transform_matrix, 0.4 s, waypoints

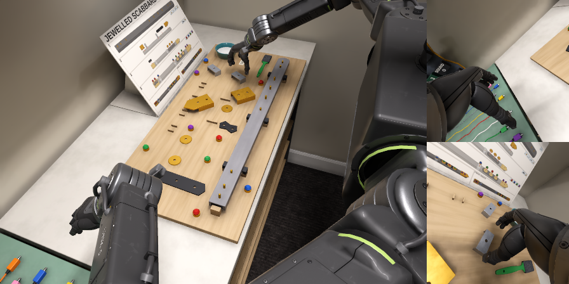R 501 -522 68, 0 0 -100, 87 -49 0, 65, tips 13 0 104, 20 78 105, 5 78 105, -8 34 56, -18 33 50. L 502 237 184, 0 0 -100, -100 0 0, 81, tips 13 10 103, 18 -89 104, 3 -90 105, -11 -90 102, -24 -88 86. Base. Camera 184 463 744, 28 -64 -71, -93 -37 -3
right matrix: 0.492 0.871 0.000 0.501 0.871 -0.492 -0.001 -0.522 -0.001 0.001 -1.000 0.068; gripper: 0.065; thumb: 0.013 0.000 0.104; index: 0.020 0.078 0.105; middle: 0.005 0.078 0.105; ring: -0.008 0.034 0.056; little: -0.018 0.033 0.050
left matrix: 0.000 -1.000 -0.002 0.502 -1.000 0.000 0.001 0.237 -0.001 0.002 -1.000 0.184; gripper: 0.081; thumb: 0.013 0.010 0.103; index: 0.018 -0.089 0.104; middle: 0.003 -0.090 0.105; ring: -0.011 -0.090 0.102; little: -0.024 -0.088 0.086
base: 0.000 0.000 0.000

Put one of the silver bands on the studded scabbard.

right matrix: 0.498 0.867 -0.002 0.500 0.867 -0.498 0.001 -0.520 -0.001 -0.002 -1.000 0.024
